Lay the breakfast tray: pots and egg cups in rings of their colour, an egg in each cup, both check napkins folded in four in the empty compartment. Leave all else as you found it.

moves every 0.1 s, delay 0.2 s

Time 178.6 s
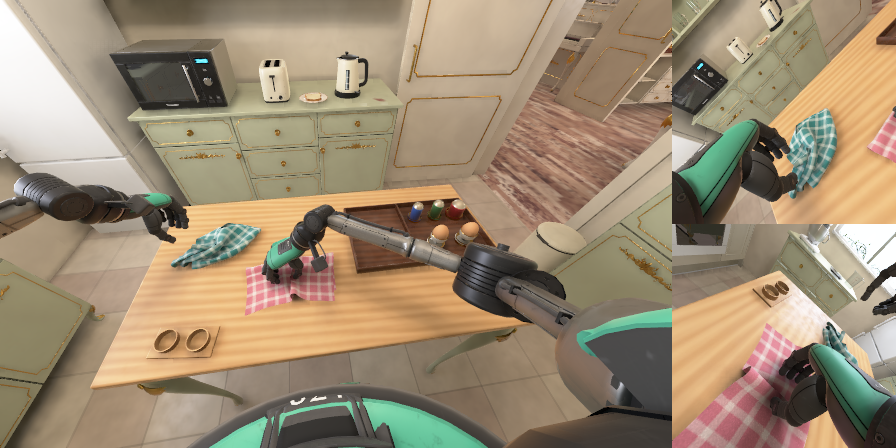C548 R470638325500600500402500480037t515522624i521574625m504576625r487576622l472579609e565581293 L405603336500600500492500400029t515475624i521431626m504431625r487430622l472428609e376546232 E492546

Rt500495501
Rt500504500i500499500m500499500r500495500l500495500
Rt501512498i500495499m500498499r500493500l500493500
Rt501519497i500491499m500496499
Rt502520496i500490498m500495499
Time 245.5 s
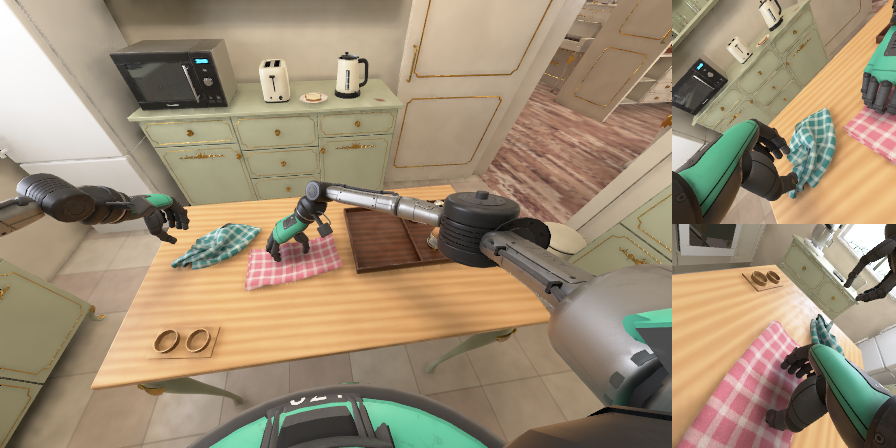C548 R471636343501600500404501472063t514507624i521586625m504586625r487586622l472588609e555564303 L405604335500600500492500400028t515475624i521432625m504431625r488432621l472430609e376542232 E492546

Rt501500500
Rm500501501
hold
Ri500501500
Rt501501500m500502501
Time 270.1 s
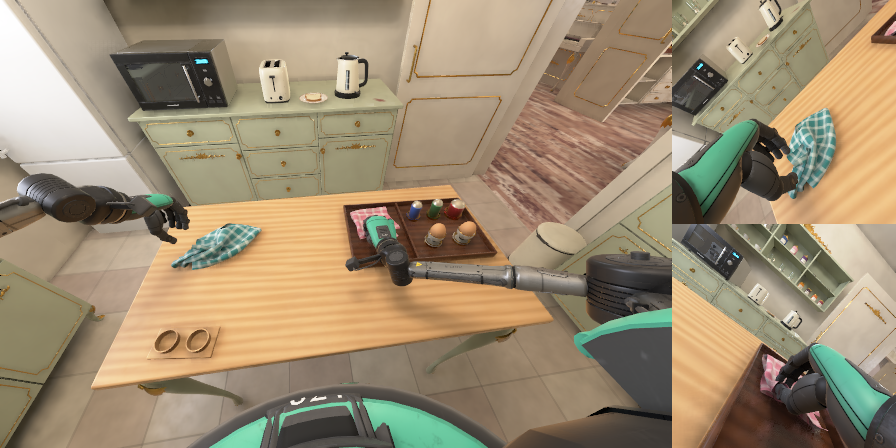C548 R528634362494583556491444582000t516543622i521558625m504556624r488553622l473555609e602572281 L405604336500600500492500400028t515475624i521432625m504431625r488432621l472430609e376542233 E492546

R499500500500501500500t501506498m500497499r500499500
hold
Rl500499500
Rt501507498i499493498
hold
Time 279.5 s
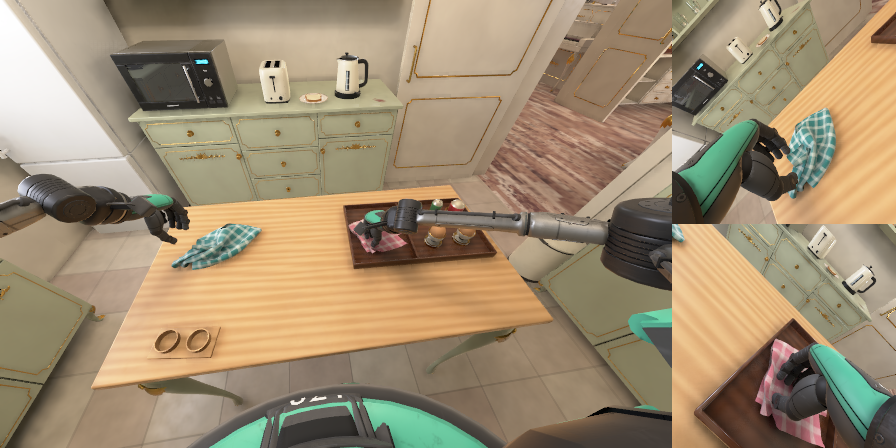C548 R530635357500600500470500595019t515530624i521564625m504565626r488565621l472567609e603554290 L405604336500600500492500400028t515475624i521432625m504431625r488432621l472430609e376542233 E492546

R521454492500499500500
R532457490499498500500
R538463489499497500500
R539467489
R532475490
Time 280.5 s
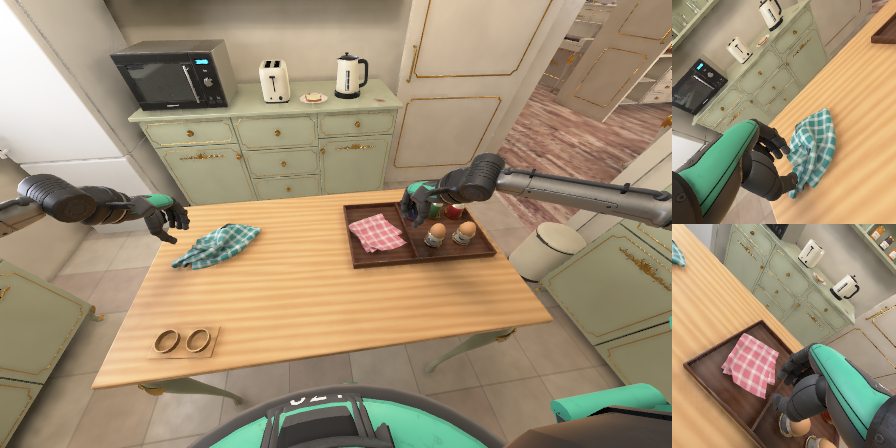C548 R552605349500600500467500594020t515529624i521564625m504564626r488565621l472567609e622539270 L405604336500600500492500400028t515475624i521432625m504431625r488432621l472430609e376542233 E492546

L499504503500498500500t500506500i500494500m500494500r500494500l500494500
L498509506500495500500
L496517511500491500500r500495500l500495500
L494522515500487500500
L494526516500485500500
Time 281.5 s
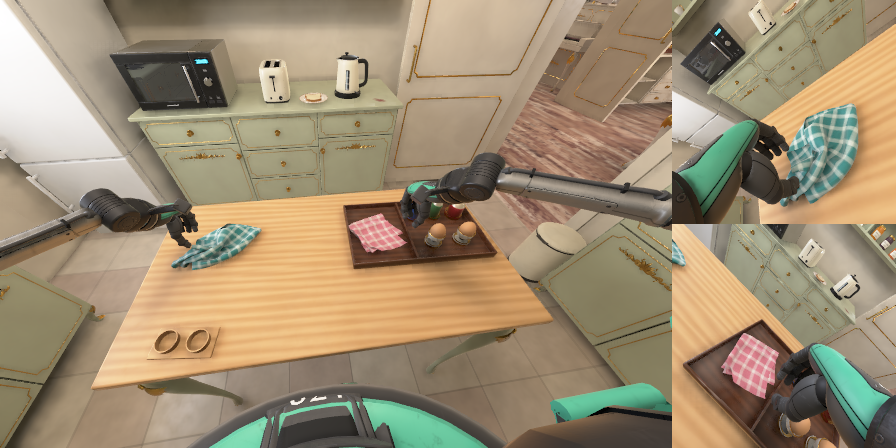C548 R552605349500600500467500594020t515529624i521564625m504564626r488565621l472567609e622539270 L402619345501600500520500402040t515481624i521426625m504425625r488425621l472423609e379550242 E492546

L499510502
L500504500501500500500
hold
hold
hold
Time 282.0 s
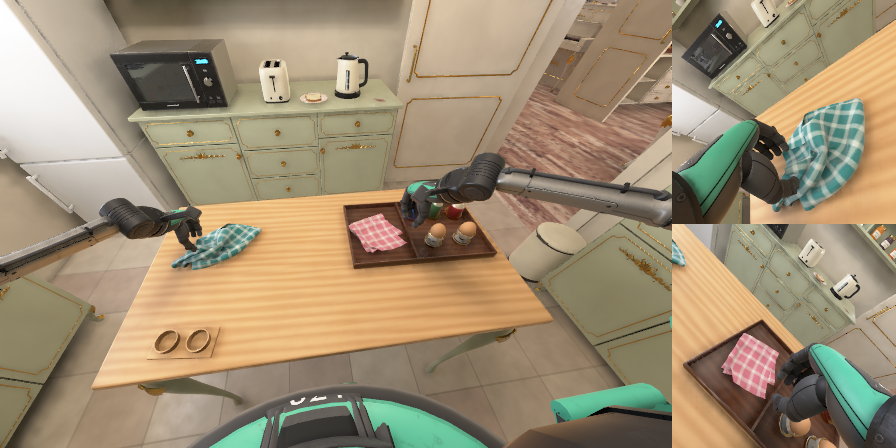C548 R552605349500600500467500594020t515529624i521564625m504564626r488565621l472567609e622539270 L401626346500600500523500403040t515481624i521426625m504425625r488425621l472423609e381554245 E492546

hold
L500505500
L500511500
L501517500
L501518501
L500518501
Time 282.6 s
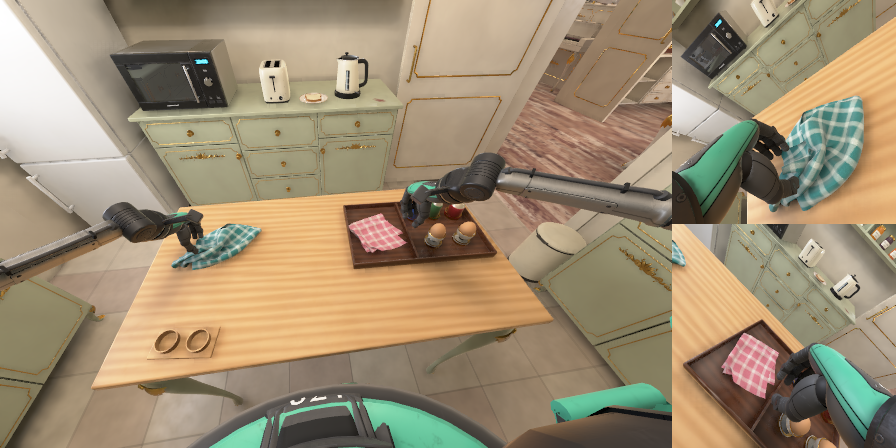C548 R552605349500600500467500594020t515529624i521564625m504564626r488565621l472567609e622539270 L401628346500600500523500403040t515481624i521426625m504425625r488425621l472423609e381554245 E492546

L500514501
L500508500
hold
hold
Lt500497500i500502500m500503500r500502500l500503500
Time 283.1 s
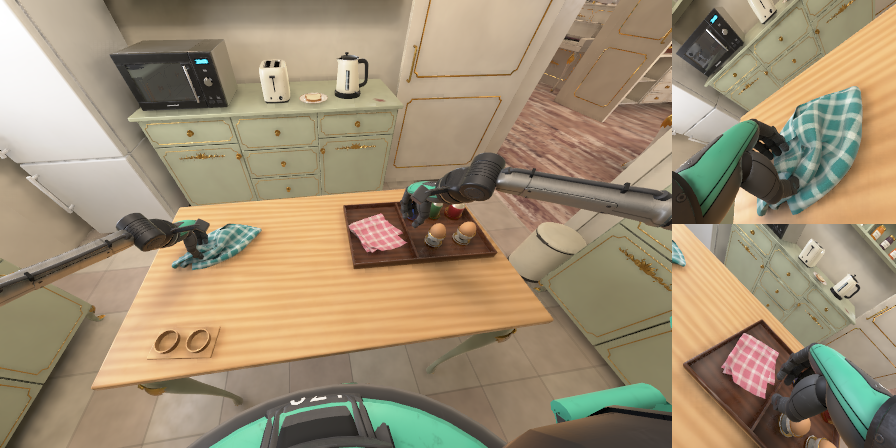C548 R552605349500600500467500594020t515529624i521564625m504564626r488565621l472567609e622539270 L401635347500600500523500403040t515481624i521426625m504425625r488425621l472423609e383558247 E492546

Lt500495500i500504500m500505500r500505500l500506500
hold
Lt500496500i500504500m500505500r500505500l500504500
Lt500499500i500499500m501500500r500505500l500504500
Lt500493499i500503500m500501500
Lt500501500i500499500r500501500l500501500
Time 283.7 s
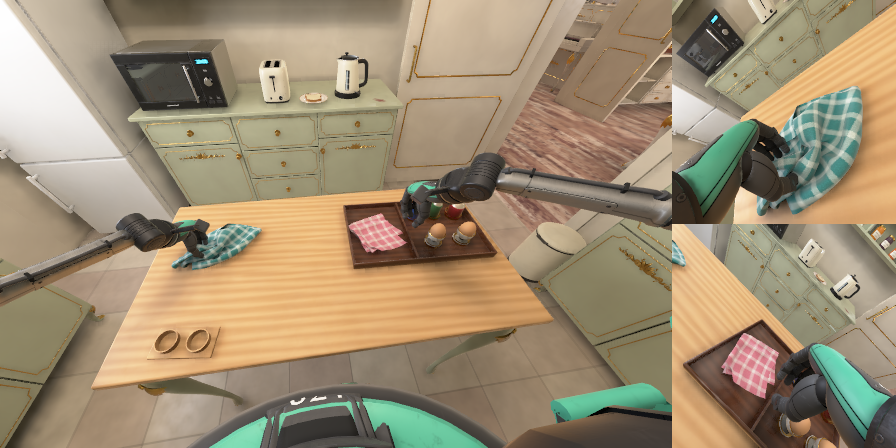C548 R552605349500600500467500594020t515529624i521564625m504564626r488565621l472567609e622539270 L401635347500600500523500403030t515476624i521430625m504431625r488431621l472429609e383558247 E492546

Lt500494499i500504500m500503500r500502500l500502500
Lt501488497i500507499m500505499r500503500l500503500
Lt501484496i500509498m500505499
Lt501486496i500508498m500505499r500503500l500503500
Lt501490497i500506498m500505499r500503500l500503500
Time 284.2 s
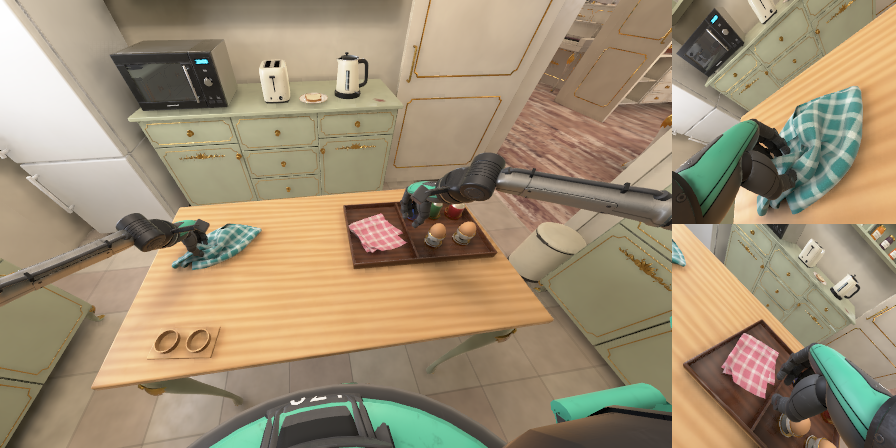C548 R552605349500600500467500594020t515529624i521564625m504564626r488565621l472567609e622539270 L401635347500600500523500403020t516469623i521434625m504434625r488435621l472433609e383558247 E492546

Li500505499m500504499r500503500l500503500
Lt500496499m500504499r500503500l500503500
Lt500495499i500505500r500503500l500503500
Li500505499m500503500
Lt500494498i500506498m500503500r500503500l500502500
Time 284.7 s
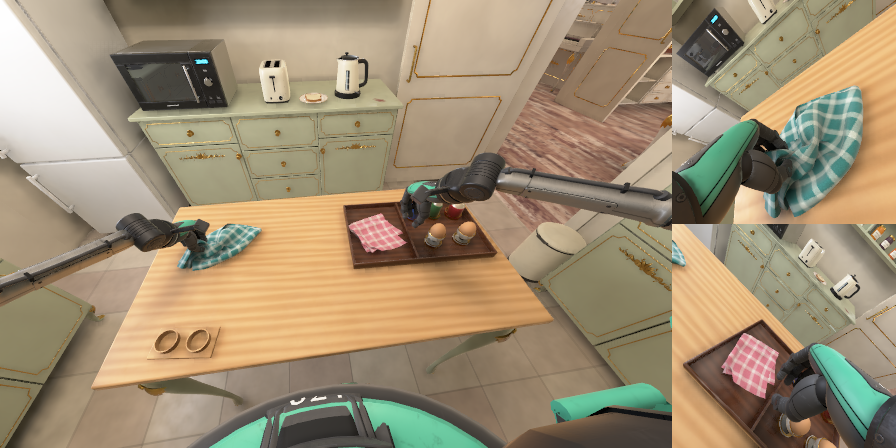C548 R552605349500600500467500594020t515529624i521564625m504564626r488565621l472567609e622539270 L401635347500600500523500403001t517456620i521442623m504440623r488440621l472438609e383558247 E492546

Lt500493498i499507498m500504500r500503500l500503500
Lt500492497m500504499
Lr500502500
Lt500491497i500508498m500504499r500502500l501502500
Rt500499500i500501500m500501500r500502500l500502500
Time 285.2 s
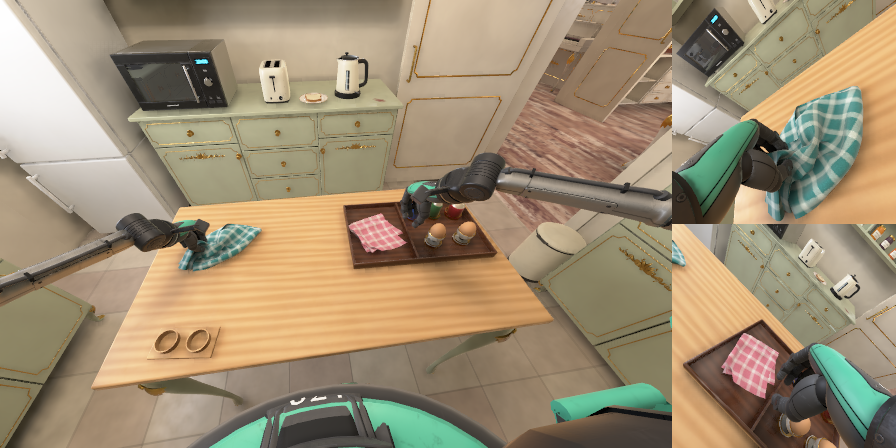C548 R552605349500600500467500594020t515529624i521564625m504564626r488565621l472567609e622539270 L401635347500600500523500403000t516456621i520442624m504443624r488445622l472443609e383558247 E492546

R497500500499500502500t500493500i500507500m500507500r500507500l500507500 L502493499t501490496i500509497
R492501500498499504500 L506484499500501500500t501489496i500510497m501505498r500502500l500502500
R484502500496499509500t500495500 L511470498500503500500
R477504500494498513500 L515459497500504500500e493483496
R473505501493498516500e494501511 L517450496500505500500t500488495i499510496m500505498r500501500l500501500
R471506501493498518500 L519447496499505500500m500506498
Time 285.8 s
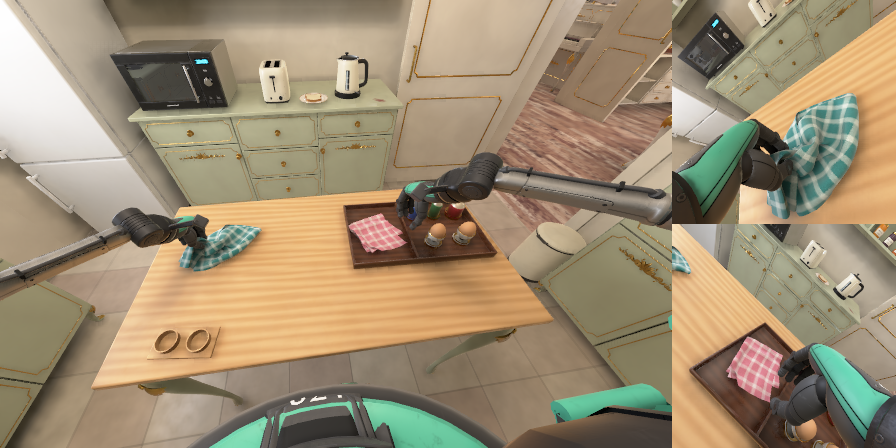C548 R547606349491599495466501594033t515522624i521571625m504571626r488571621l472573609e621540272 L405627346500600500521500402000t517457622i522442625m504444625r488447622l473445609e381554245 E492546

R470506501493498518500 L521446496499506500500
R469506500493498518500 L522446496499506500500
R470506500493499518500 L526448495499506500500i499511496
R470507500493499518500 L531450494500505499500
R470507500493498518500 L536454492500505499500
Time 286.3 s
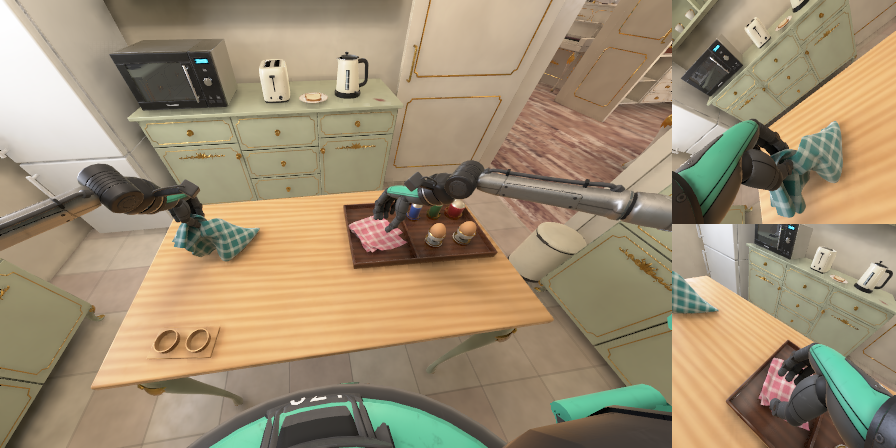C548 R531608349462591482461502592034t515522624i521571625m504571626r488572621l472573609e617543278 L415600344500600500512500401000t517457622i521442625m504444625r488448622l472446609e379546244 E492546

R469507500493498518500 L540458492499506500500
R470507500493498518500 L542461492499506500500e507491520
R471507500493499517500 L543462492499505500500r500501500e508490522
R476505500494499514500 L543462491500505500500
R482504500496499511500 L543462491500505500500
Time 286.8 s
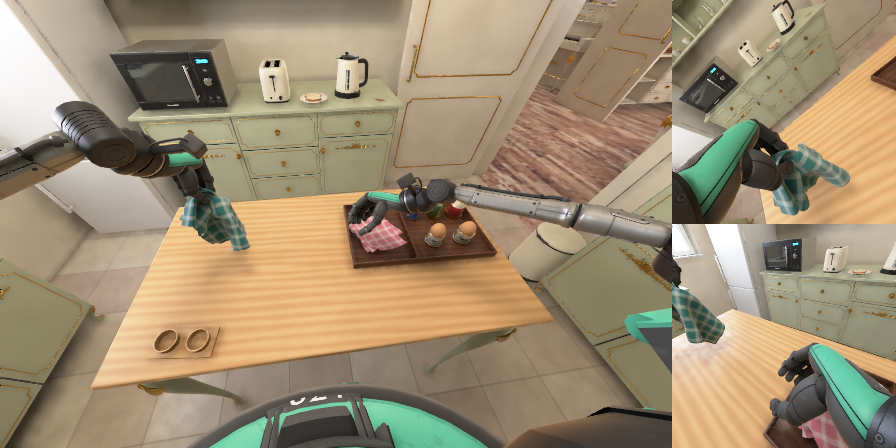C548 R516611349439574471458501591034t515522624i521571625m504571626r488572621l472573609e611551283 L432580341500600500503500400000t517457622i521442625m504445625r488448622l472446609e381543250 E492546

R490502500498500507500 L543462491500505500500
L543462491500506500500
L536467492499508500500
L525473495499510500500
L512482498500511500500
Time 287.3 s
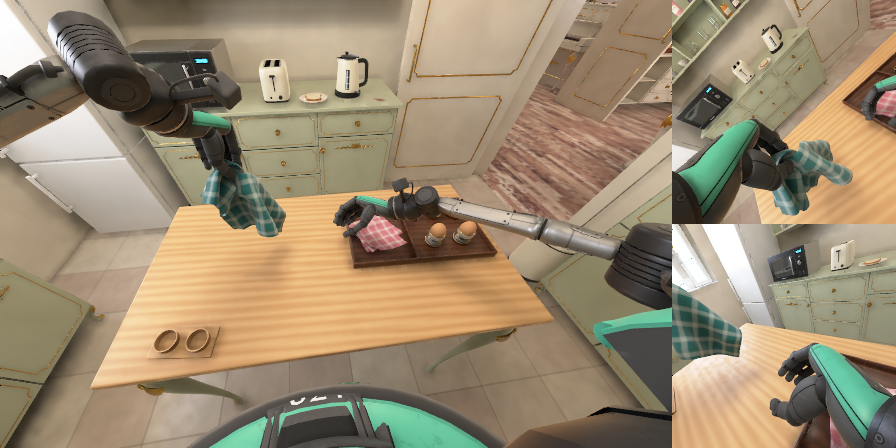C548 R508612349429561466457500590034t515522624i521571625m504571626r488572621l472573609e607560284 L454561336500600501494501400000t517457622i521442625m504445625r488449622l472446609e387538263 E492546

L504490499500510499500
L500495499500506499500
hold
hold
hold
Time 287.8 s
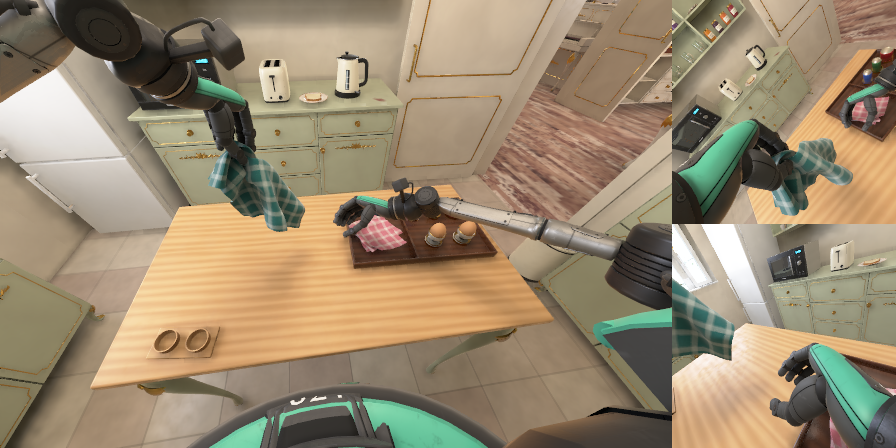C548 R508612349429561466457500590034t515522624i521571625m504571626r488572621l472573609e607560284 L461552335500600500479500402000t517457622i521442625m504445625r488449622l472446609e390536267 E492546

hold
hold
hold
hold
hold
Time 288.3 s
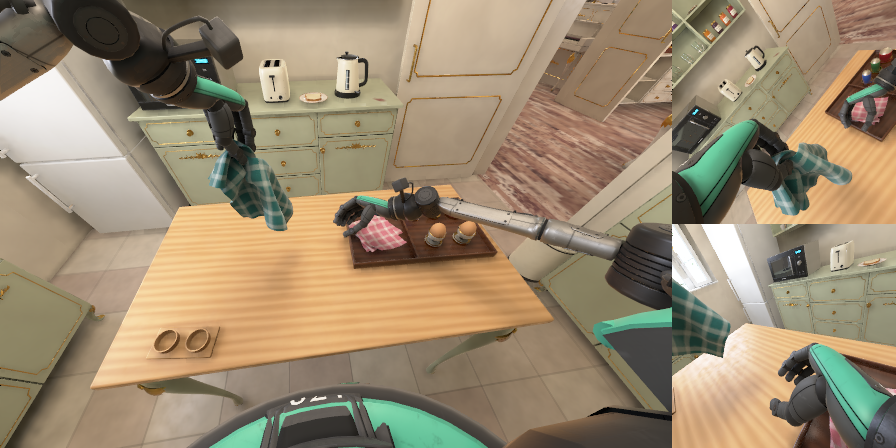C548 R508612349429561466457500590034t515522624i521571625m504571626r488572621l472573609e607560284 L461552335500600500479500402000t517457622i521442625m504445625r488449622l472446609e390536267 E492546

hold
hold
hold
hold
hold
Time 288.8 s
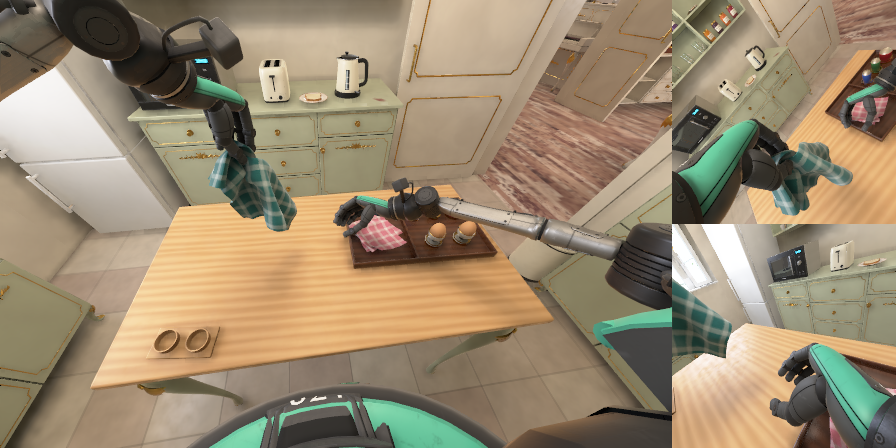C548 R508612349429561466457500590034t515522624i521571625m504571626r488572621l472573609e607560284 L461552335500600500479500402000t517457622i521442625m504445625r488449622l472446609e390536267 E492546

hold
hold
hold
hold
hold
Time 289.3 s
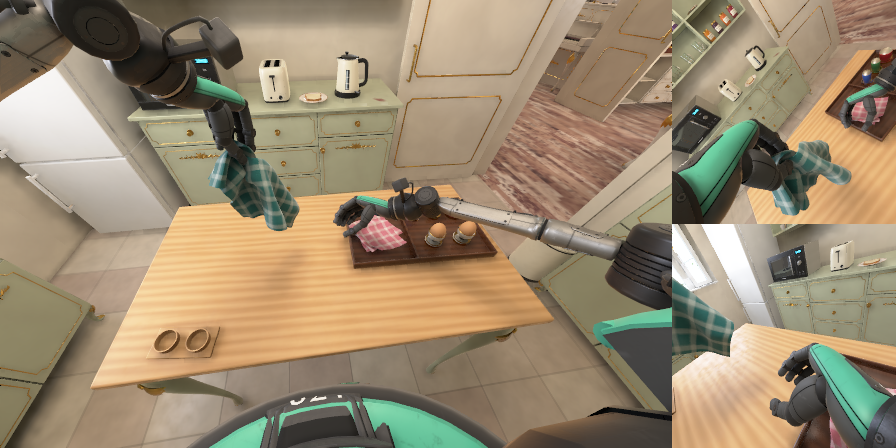C548 R508612349429561466457500590034t515522624i521571625m504571626r488572621l472573609e607560284 L461552335500600500479500402000t517457622i521442625m504445625r488449622l472446609e390536267 E492546

hold
hold
hold
hold
hold
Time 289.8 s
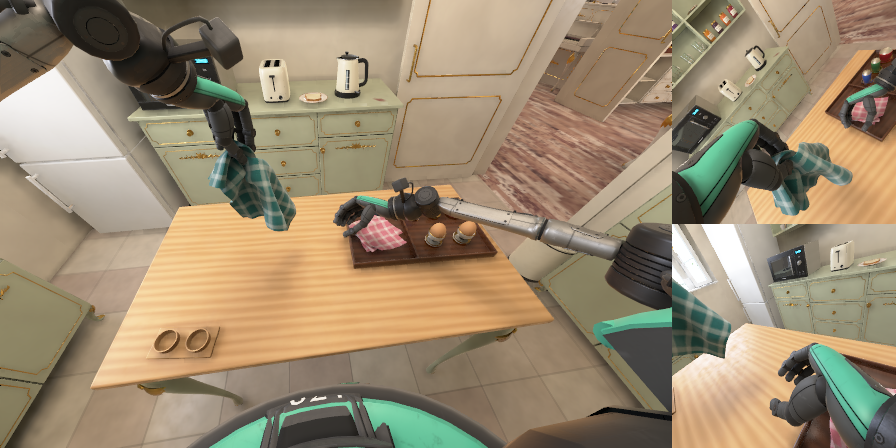C548 R508612349429561466457500590034t515522624i521571625m504571626r488572621l472573609e607560284 L461552335500600500479500402000t517457622i521442625m504445625r488449622l472446609e390536267 E492546

hold
hold
hold
hold
hold
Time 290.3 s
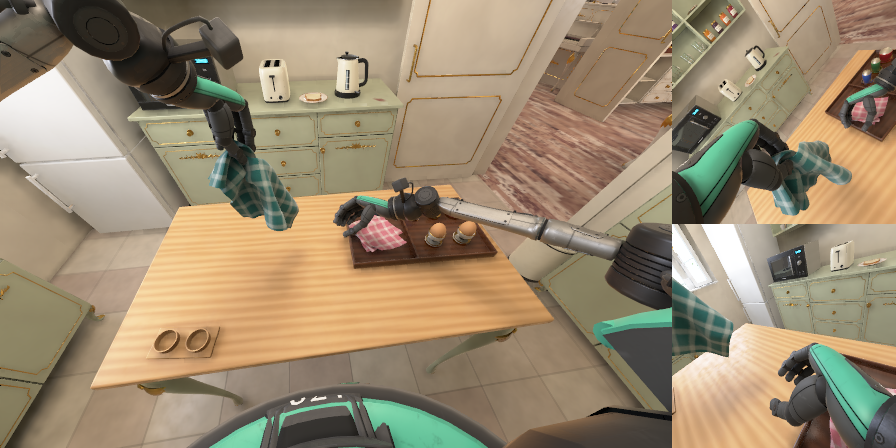C548 R508612349429561466457500590034t515522624i521571625m504571626r488572621l472573609e607560284 L461552335500600500479500402000t517457622i521442625m504445625r488449622l472446609e390536267 E492546

hold
hold
hold
hold
hold
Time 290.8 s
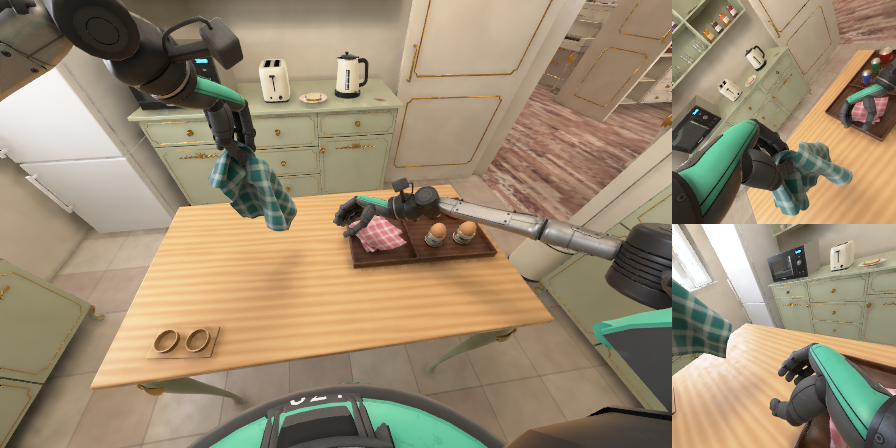C548 R508612349429561466457500590034t515522624i521571625m504571626r488572621l472573609e607560284 L461552335500600500479500402000t517457622i521442625m504445625r488449622l472446609e390536267 E492546

hold
hold
hold
hold
hold
hold
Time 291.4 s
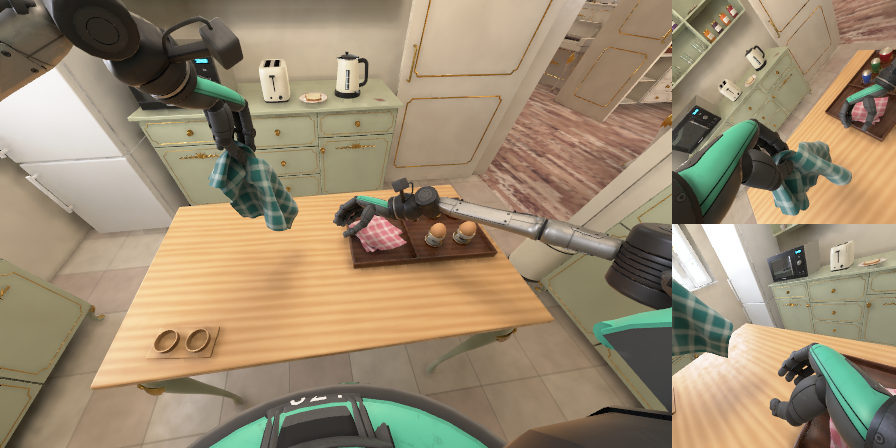C548 R508612349429561466457500590034t515522624i521571625m504571626r488572621l472573609e607560284 L461552335500600500479500402000t517457622i521442625m504445625r488449622l472446609e390536267 E492546

hold
hold
hold
hold
hold
hold
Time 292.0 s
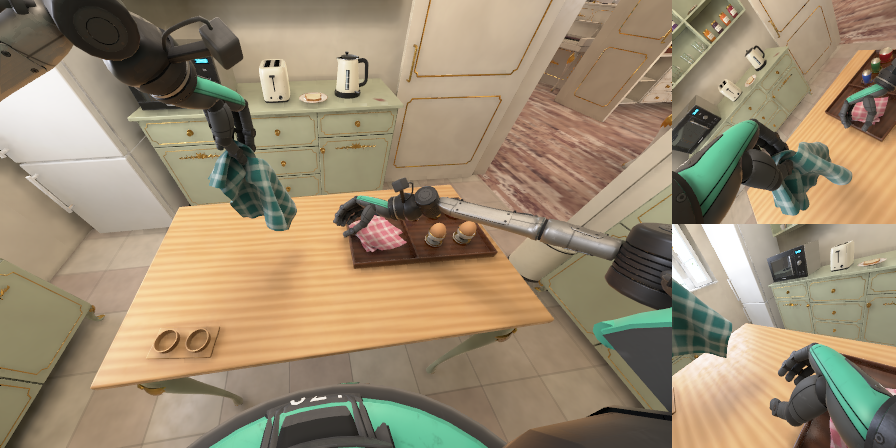C548 R508612349429561466457500590034t515522624i521571625m504571626r488572621l472573609e607560284 L461552335500600500479500402000t517457622i521442625m504445625r488449622l472446609e390536267 E492546

R499498498499501502500t500497500i500503500m500503500r500503500l500503500 L500499500500503500500
R497497496498502505500 L500499500500507500500
R494496492497503509500l500503500 L500500500500511500500e496499495
R492495490496504511500 L500500500500515500500
R492493489495505513500 L500499500500517500500
R491493488495505515500 L500500499500518500500
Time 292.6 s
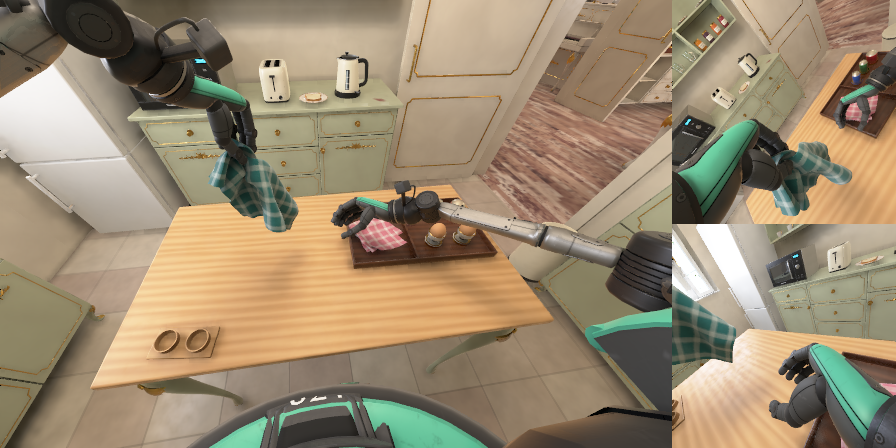C548 R505611346421552467460499592039t515519624i521574625m504574626r488575622l472577609e608563281 L461552335500600500465500406000t517457622i521442625m504445625r488449622l472446609e389536265 E492546

R491493488495506516500 L500500500500518499500
R490493488494506516500e496529478 L500500500500518499500
R490493489494506515500e493531476 L500499500500517499500
R489494489495505515500e490532475 L500499499500516500500
R488495490496505514500e487530477 L500500500500515500500
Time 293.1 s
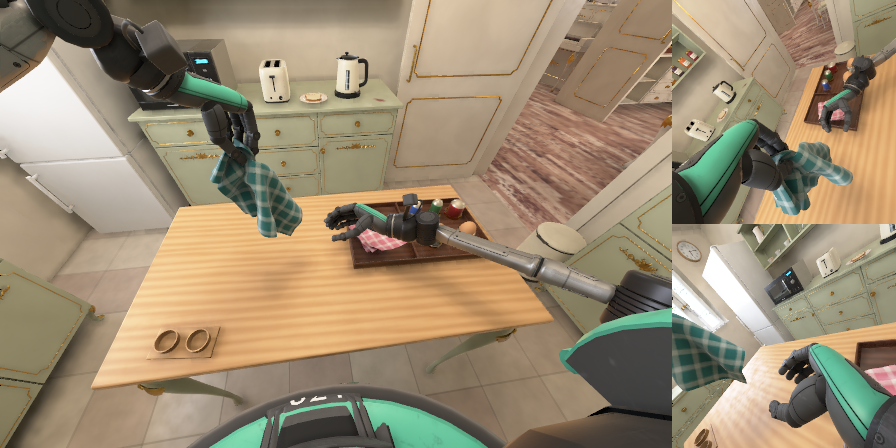C548 R500606341408526471470499595040t515519624i521574625m504574626r488575622l472577609e607575271 L461552335500600500437500422000t517457622i521442625m504445625r488449622l472446609e389538265 E492546

R485497490496504512500e485527480 L500500500500515500500
R481496490497503507500e486520487 L500500500500515500500
R478496491498502504500e489513495 L499499500500514500500
R477497493e491507502 L499500500500512500500
R480499494e492504505 L500500500500509500500
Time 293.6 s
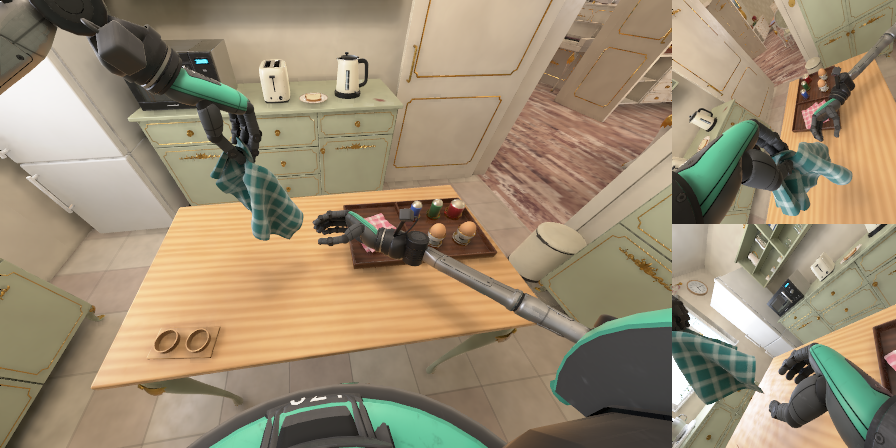C548 R493603336403509476476500597040t515519624i521574625m504574626r488575622l472577609e601586263 L461553335500600500421500439000t517457622i521442625m504445625r488449622l472446609e390539266 E492546

R488499496e495502503
R496500498e498501501
hold
hold
hold
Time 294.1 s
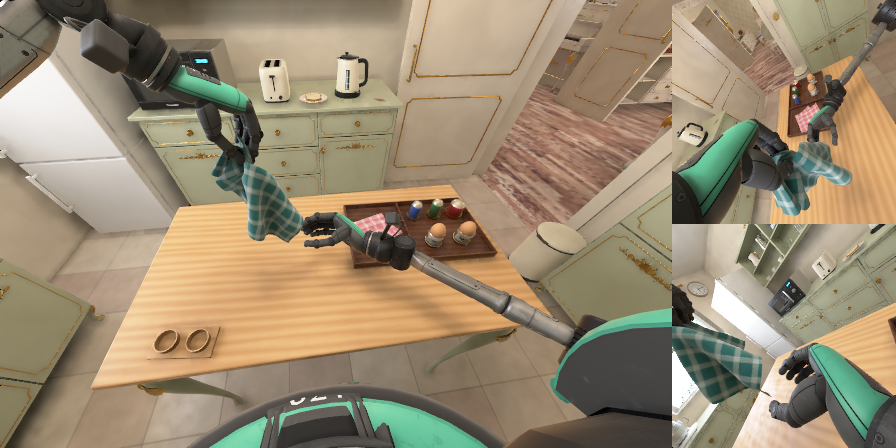C548 R486603334403508476476500597040t515519624i521574625m504574626r488575622l472577609e598588264 L461552335500600500415500448000t517457622i521442625m504445625r488449622l472446609e391539267 E492546

hold
hold
hold
hold
hold
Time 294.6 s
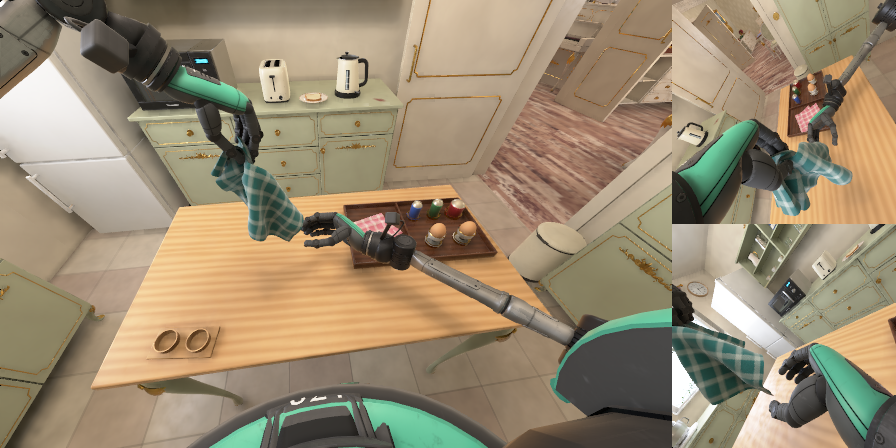C548 R486603334403508476476500597040t515519624i521574625m504574626r488575622l472577609e598588264 L461552335500600500415500448000t517457622i521442625m504445625r488449622l472446609e391539267 E492546

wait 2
R494499497500503500500t500502500i500498500m500498499r500498500l500498500
R487499494500505500500t501505500
R481500492500505500500t500502500m500498500
R479499493500504500500t500504500i500498500m500499500
R479499495t500499500i499500500
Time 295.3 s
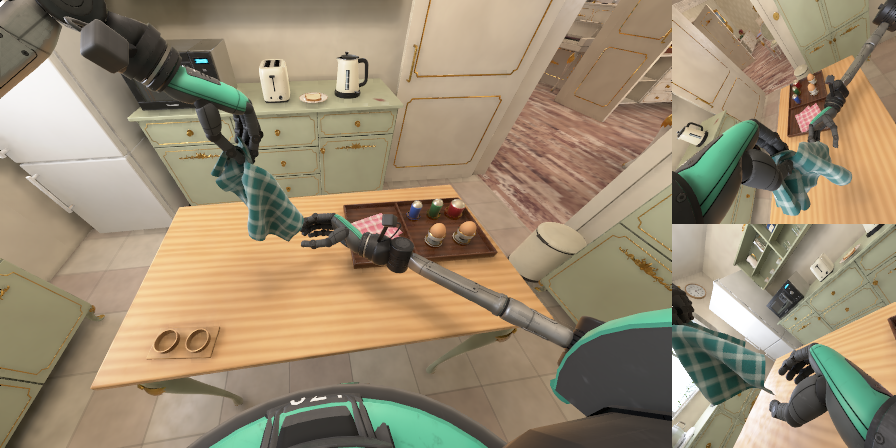C548 R484603333402508480480500598036t515521624i521573625m504573625r488573621l472576609e598588264 L461552335500600500415500448000t517457622i521442625m504445625r488449622l472446609e391539267 E492546

R481500497
R488500498
hold
hold
Rt500502500i501497500m500498500r500497500l500497500
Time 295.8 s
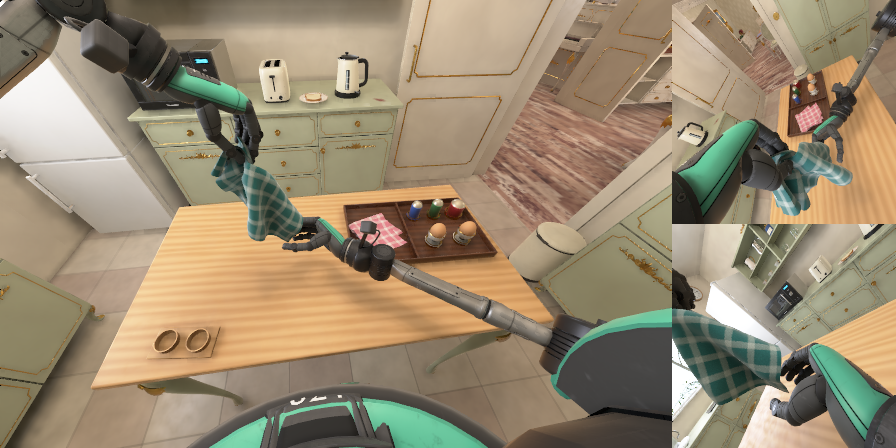C548 R474603331402508483483500599035t515522624i520572625m504572625r488573621l472575609e593590266 L461552335500600500415500448000t517457622i521442625m504445625r488449622l472446609e391539267 E492546

Rt500505500i501495500m500496500r500495500l500495500
Rm500496500r500495500l500495500
Rt500504500i500495500m500496500r500495500l500495500
Rt500504500i500495500m500496500r500495500l500495500
Rt500504500i500495500m500496500r500495500l500495500
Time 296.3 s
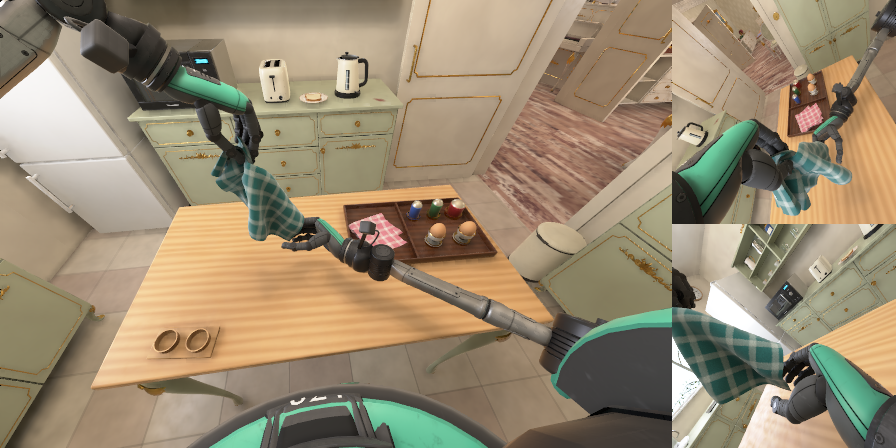C548 R474603331402508483483500599025t515527624i521567625m504568625r488567621l472569609e593590266 L461552335500600500415500448000t517457622i521442625m504445625r488449622l472446609e391539267 E492546

Rt500504500i500495500m500496500r500495500l500495500
Rt500504500i500495500m500496500r500495500l500495500
Rt500504500i500495500m500496500r500495500l501495500
Rt500504500i500495500m500496500r500495500l501495500
Rt500504500i500495500m500495500r500495500l500495500
